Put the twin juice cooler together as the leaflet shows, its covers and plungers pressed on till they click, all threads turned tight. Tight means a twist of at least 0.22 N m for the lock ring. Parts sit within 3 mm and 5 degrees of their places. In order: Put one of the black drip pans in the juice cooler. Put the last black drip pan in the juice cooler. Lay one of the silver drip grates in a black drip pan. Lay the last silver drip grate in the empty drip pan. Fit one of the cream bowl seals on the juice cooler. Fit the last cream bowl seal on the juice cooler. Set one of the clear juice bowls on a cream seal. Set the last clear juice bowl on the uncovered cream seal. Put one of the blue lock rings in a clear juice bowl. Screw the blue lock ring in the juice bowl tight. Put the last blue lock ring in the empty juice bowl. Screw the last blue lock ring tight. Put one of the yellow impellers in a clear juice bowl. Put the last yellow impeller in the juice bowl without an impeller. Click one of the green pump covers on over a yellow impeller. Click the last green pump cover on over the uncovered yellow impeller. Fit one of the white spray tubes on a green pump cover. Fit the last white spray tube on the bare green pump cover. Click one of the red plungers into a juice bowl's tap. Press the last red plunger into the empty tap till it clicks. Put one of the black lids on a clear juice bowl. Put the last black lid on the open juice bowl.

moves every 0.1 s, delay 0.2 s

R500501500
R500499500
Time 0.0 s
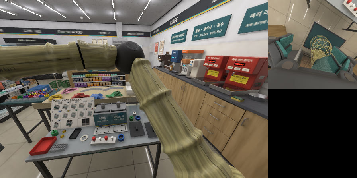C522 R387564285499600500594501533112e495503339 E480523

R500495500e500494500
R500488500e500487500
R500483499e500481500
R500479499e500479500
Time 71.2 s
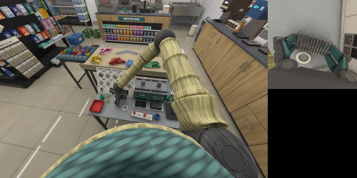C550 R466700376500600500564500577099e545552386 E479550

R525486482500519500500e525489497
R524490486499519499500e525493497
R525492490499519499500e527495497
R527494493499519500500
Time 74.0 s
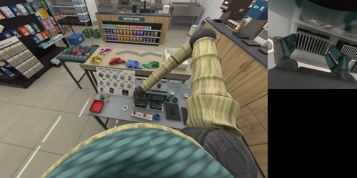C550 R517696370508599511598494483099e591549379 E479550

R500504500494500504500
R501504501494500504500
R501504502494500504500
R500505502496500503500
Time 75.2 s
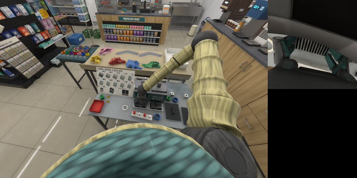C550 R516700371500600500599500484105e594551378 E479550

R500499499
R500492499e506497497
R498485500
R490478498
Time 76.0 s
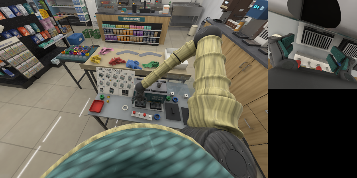C550 R510690370500600500599500484103e594546377 E479550

R452506493e455510513
R453506492e456509511
R455505492e456510508
R463505494e466508506
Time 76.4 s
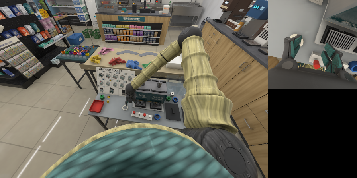C550 R490692366501600500599499484074e575548383 E479550

R475504495e476507503
R487501498e489504501
Re497502500
R500500500
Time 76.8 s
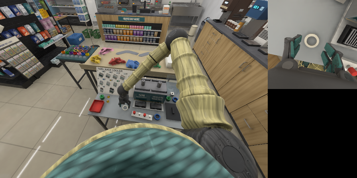C550 R476694364501600500599499484074e559551385 E479550

R500501500
hold
hold
hold
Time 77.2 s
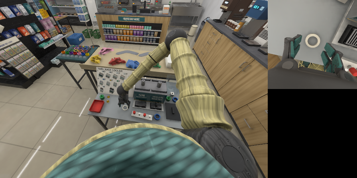C550 R476694364500600500599500484074e559552386 E479550

R500507500
R500514500
R500522500
R500525500
R501520500501500500500e496516502
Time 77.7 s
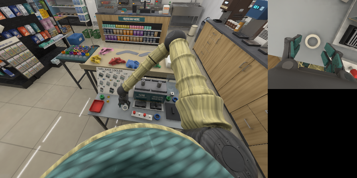C550 R476697364500600500599500484074e558554386 E479550

R501513500e498512501
R500506500e501505501
hold
hold
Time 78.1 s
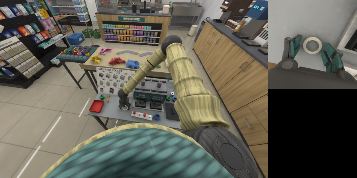C550 R476705364500600501599500484074e555560387 E479550

R500501499500500500465
hold
hold
hold
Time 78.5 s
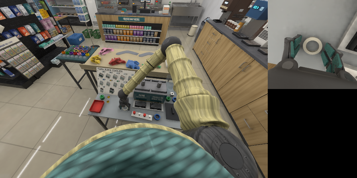C550 R476706364500600501599500484073e555562387 E479550

hold
hold
hold
R500501500
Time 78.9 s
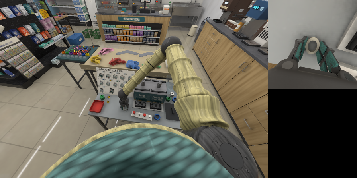C550 R476706364500600501599500484040e556562387 E479550

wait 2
R503492500
R507481501
R517469502
R528461503e539467491
R533457503e546466487
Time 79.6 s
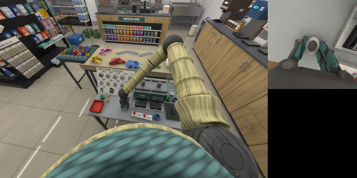C550 R477702364500600501599500484040e558558386 E479550

R534457503e547466484
R534457504e548466481
R534456504e549468478
R534456503e550471475
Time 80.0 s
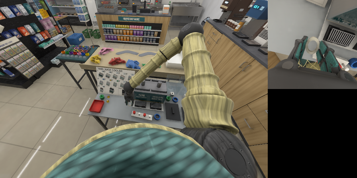C550 R491683365499600501599501484040e576542381 E479550

R535457504e551474471
R536459506e552478468
R537460508e553483465
R539463512e554490463
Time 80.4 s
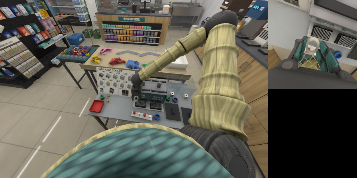C550 R508662368499600501599501484040e605528366 E479550

R541467516e553498462
R543473521e552504462
R544480526e546511465
R544488531e539515470
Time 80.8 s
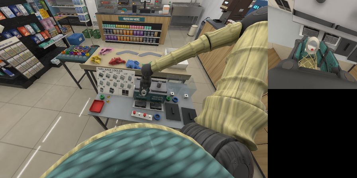C550 R523647372499600501599501484040e624526353 E479550

R543494535e532517475
R543499537e525518480
R542502537e522518483
R540503535e516515487
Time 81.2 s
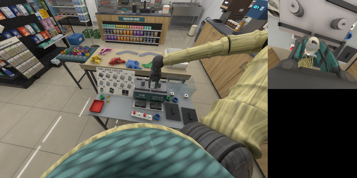C550 R542641385499600500599501484040e642532339 E479550

R535505531e511512491
R522512521
R509517509
R502513503
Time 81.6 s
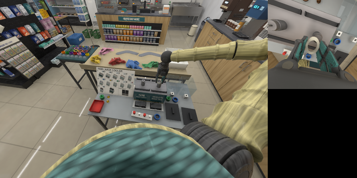C550 R561642400499600500599501484040e650540333 E479550

hold
hold
R500501499
hold
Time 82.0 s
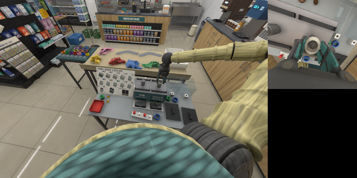C550 R562646402500600500599500484044e649540334 E479550

hold
hold
hold
hold
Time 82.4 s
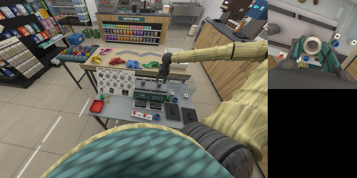C550 R562647402500600500599500484052e649541334 E479550

hold
R499506500
R500511499
R500512499
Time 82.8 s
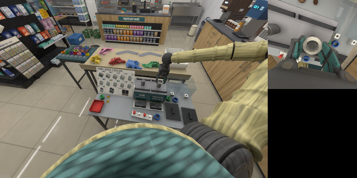C550 R562647402500600500599500484055e649540334 E479550

R500509500
R499505500
R499502499
hold
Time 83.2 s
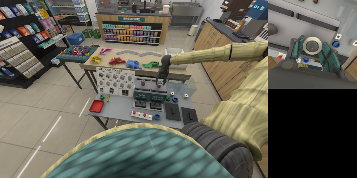C550 R562651402500600500599500484055e648541335 E479550

R500501499499500500500
hold
hold
R499501500
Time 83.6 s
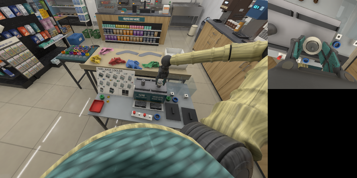C550 R562652402500600500599500484056e648541336 E479550

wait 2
R499508500
R500515500e499506504
R500523499
R500528499
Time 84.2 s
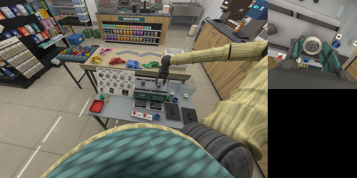C550 R562652402500600500599500484056e647541337 E479550

R500527499
R500522499
R500518499500500501500
R500516499
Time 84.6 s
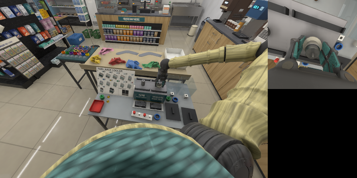C550 R562660402500600500599500484056e645542340 E479550

R500512499
hold
R500506499
R500502499
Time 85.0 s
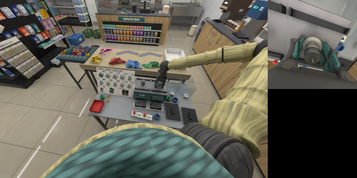C549 R562663403500600500599500484056e644543341 E479550

R500501499
hold
hold
R500500499500500500514
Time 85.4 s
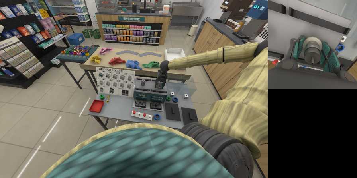C550 R562663402500600500599500484056e645542340 E479550

hold
hold
R499500500
R499496500e502502498
R499488500e504500495
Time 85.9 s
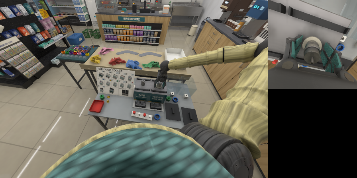C550 R562663402500600500599500484070e645543340 E479550

R499475500e508498490
R499461501e510494486
R497455506e505491490
R494456515e495484499
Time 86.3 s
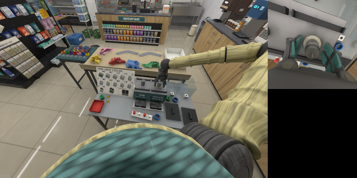C550 R562657402500600500599500484070e647542337 E479550

R490464527e484479510
R487474537e474478520
R485481543e469481526
R484484545e467483527
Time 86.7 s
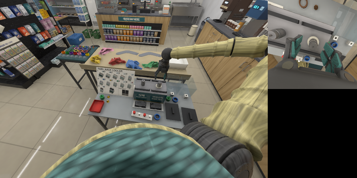C550 R560638409499600500599501484070e646536337 E479550

R484485545e466486526
R484485545e466489525
R486488539e471493521
R489491530e477495516
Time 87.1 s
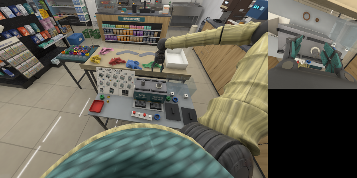C550 R553631428500600500599500484070e631528348 E479550

R493494519e486498510
R498497508e495500504
Re500501500
hold
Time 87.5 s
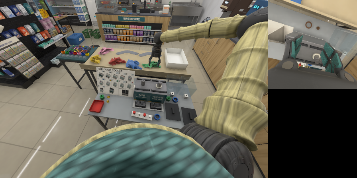C550 R549626441500600499599500484070e621526355 E479550

hold
hold
hold
hold
B500500504
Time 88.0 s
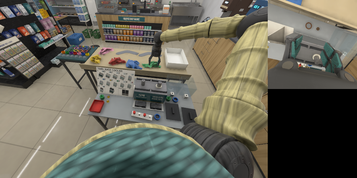C550 R549626442500600500599500484070e621526355 E479550

B500500515
R498500500500500499500 B500500531
R496500500 B500500547
R495500500 B500500558
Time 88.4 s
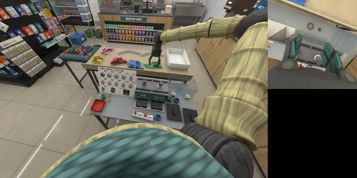C550 R549626442499600500599501484070e622526354 E479550

R495500500 B500500565
B500500568
B500500566
B500500559
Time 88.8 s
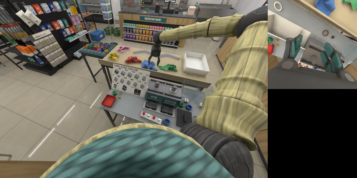C550 R548626442500600500599500484070e623525352 E479550

R502501499 B500500549
B500500535
R501500498 B500500518
R502499498
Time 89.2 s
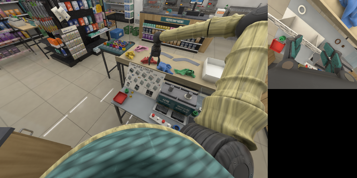C550 R548626442501600500599499484070e622525354 E479550

R503500499
hold
R499501500
hold
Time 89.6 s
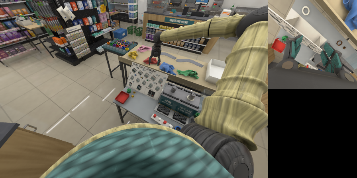C550 R549626442500600500599500484070e620526356 E479550

hold
hold
hold
hold
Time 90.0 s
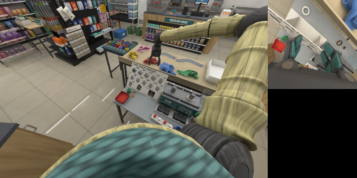C550 R549626442500600500599500484070e621526356 E479550

hold
Re495493500
Re487481500
Re481474500
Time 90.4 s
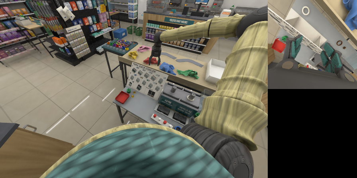C550 R549626442500600500599500484070e621526355 E479550

Re478472499
Re477473499
Re475473499
Re474475500
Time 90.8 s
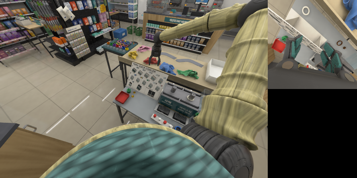C550 R549626442500600500599500484070e614516355 E479550

Re473476500
R500500499e472477500
Re471479499
Re470480499
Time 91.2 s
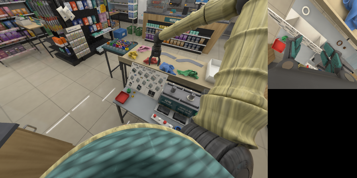C550 R549626442500600500599500484070e602505355 E479550

Re474484500
hold
hold
hold
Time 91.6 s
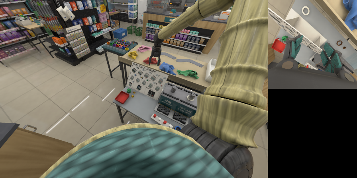C550 R549626442500600500599500484070e591497355 E479550

hold
hold
R496503507500501500504
R492508517500503500500
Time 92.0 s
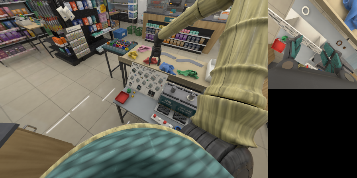C550 R549626442500600500599500484070e590496355 E479550

R486514530500505500500
R481518539500506500500
R479521543500506500500
R479523543501506500500
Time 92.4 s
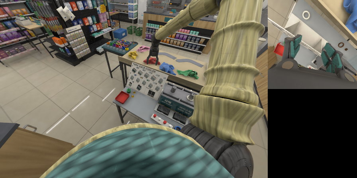C550 R544630452500600500598500479074e584501360 E479550

R481527541501506500500e472540527
R482531538501506500500e474543525
R485538532501505500500e476544522
R487544527502504500500e477544519
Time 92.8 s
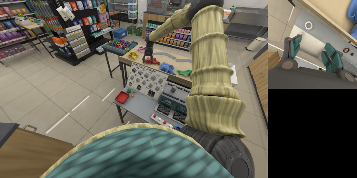C550 R536641470500600499595500470074e571517373 E479550

R491548518502503500500e483544517
R495550510501502500500
R499552504
R500553501
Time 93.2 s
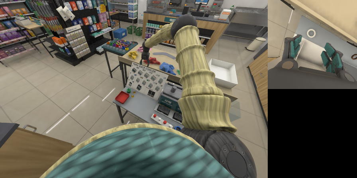C550 R531663480500600499593499464074e560541383 E479550

R500553500
R500551500
R500542499
R500530499e500523501
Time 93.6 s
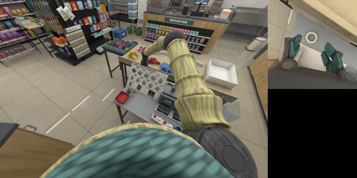C550 R531683481500600499593500464074e557554386 E479550

R500515499
hold
hold
hold
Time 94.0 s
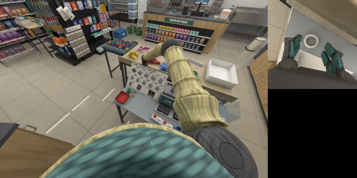C550 R531694481500600500593500464074e556565387 E479550

R500501500
hold
hold
hold
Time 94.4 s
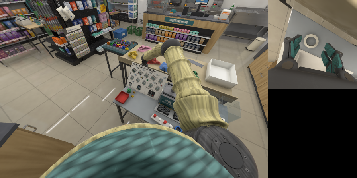C550 R531694481500600500593500464074e556565387 E479550

R498506499
R497513500
R497521500
R498524500
R499520499
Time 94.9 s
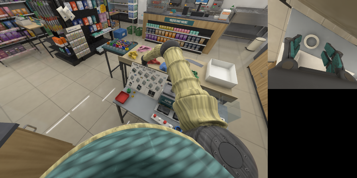C550 R530696481500600500593500464074e555567387 E479550

R499513499
hold
R499501500
R499500500501500500465
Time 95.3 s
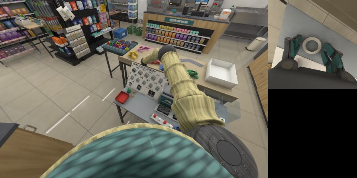C550 R530705481500600500593500464074e553575387 E479550

hold
R499500500500500500500
hold
hold
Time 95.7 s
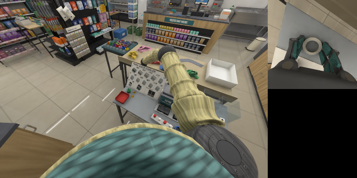C550 R530705481500600501593500464053e553575387 E479550

hold
R500491499
R500479499
R500463500
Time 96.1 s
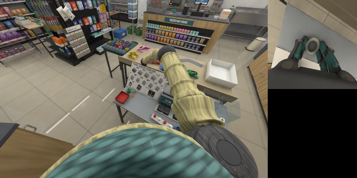C550 R530705481500600500593500464040e553575387 E479550

R500452499
R499446500e510457496
R500446500e511460495
R502447498
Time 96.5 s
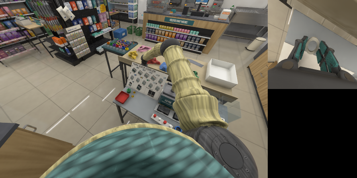C550 R530690481500600501593500464040e555561387 E479550

R504448495
R512451488
R521456481
R529464474e532459483
